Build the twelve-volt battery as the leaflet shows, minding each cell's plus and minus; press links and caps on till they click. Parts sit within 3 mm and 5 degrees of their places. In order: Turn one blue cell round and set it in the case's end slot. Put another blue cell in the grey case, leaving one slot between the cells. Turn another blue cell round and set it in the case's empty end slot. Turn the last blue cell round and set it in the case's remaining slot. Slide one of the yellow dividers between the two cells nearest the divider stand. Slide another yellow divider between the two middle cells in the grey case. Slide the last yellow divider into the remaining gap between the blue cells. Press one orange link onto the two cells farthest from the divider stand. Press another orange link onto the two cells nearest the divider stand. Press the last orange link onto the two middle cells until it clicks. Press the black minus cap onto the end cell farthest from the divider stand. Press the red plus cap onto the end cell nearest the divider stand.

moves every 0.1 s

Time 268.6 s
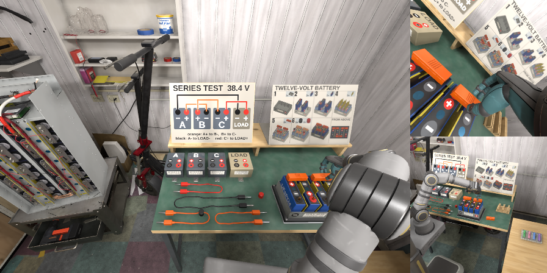C541 R620635350500600499502501600021t512520605i517553606m503554606e562560282

R532480482500496500500t500497500i500504500m500504500
R545486475500494500500t500494499i500509499m500508499
R553493470500493500500t501490499i500513499m500512499
R556504468500492500500t501491499i500513499m500512499
R555516469500492500500e542531506
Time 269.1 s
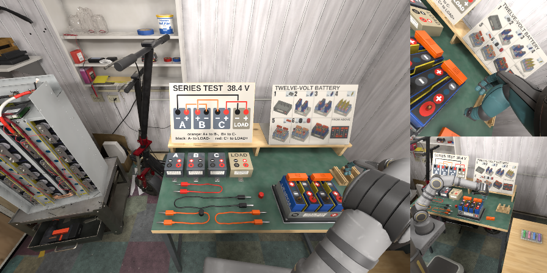C541 R639631339500600499493501600044t513510604i517567605m503567605e572565283

R548530473501492500500i500504500e542535506
R539544478501493500500t500499500m500501500
R527553485501494500500
R517556490500496500500
R509550495
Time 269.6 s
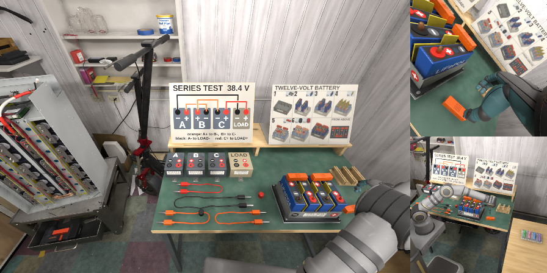C541 R652650331499600500484500599049t513509604i517570605m503570605e587579285

R504539498
R502525500
R500512500
hold
hold
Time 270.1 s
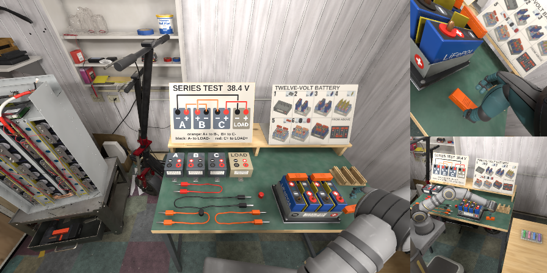C541 R653659331500600500484500599048t513509604i517570605m503569605e590584285

hold
hold
R500507501t500504500i500498500m500497500
R500515501t500506500i500495500m500495500
R500523501m500495500
R500525501t500505500i500495500m500495500
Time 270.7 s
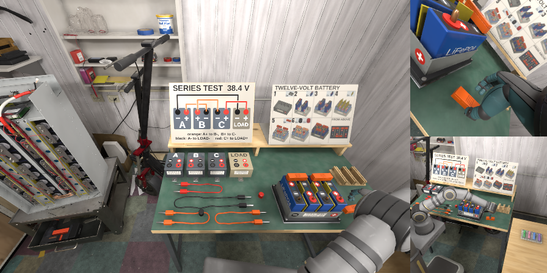C541 R653664331500600500484500599039t513514604i517566605m503565605e591586285

R500522501t500504500i500495500m500495500
R500516501t500504500i500495500m500495500
R500509501t500504500i500494500m500495500
Rt500504500i500494500m500495500
R499501500t500504500i500494500m500495500
